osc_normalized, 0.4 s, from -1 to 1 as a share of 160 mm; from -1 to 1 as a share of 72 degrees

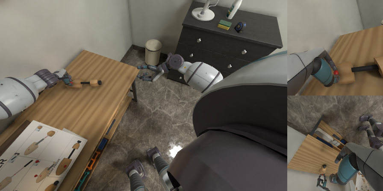R 562 -259 146, 65 76 1, -24 22 -94, 28, tips 21 25 154, 22 92 154, 9 55 92. L 812 203 57, 7 1 -100, -99 10 -7, 7, tips 21 -38 153, 24 -76 154, 9 -55 78. Base. Camera 127 -32 749, 39 -23 -89, -51 -86 0

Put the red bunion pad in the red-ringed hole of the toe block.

[0.000, 0.000, 0.000, 0.000, 0.000, 0.000, 0.52, 0.000, 0.000, 0.000, 0.000, 0.000, 0.000, 0.000, 0.000, 0.000, 0.000, 0.000, 0.000, 0.000, 0.000, 0.000, 0.55, -0.002, 0.073, 0.001, -0.014, -0.105, 0.000, 0.000, 0.003, 0.051, 0.000, 0.000, 0.000]
